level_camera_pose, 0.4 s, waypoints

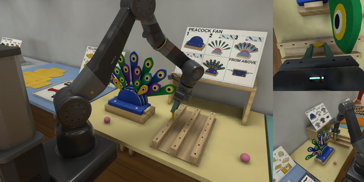R 210 447 815, -24 96 14, 53 0 85, 37. Base. Camera 557, 1 40 92, 100 -3 0
R552612454476596514553500585037 B500500500

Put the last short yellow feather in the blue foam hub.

R552612454476596514553501585032
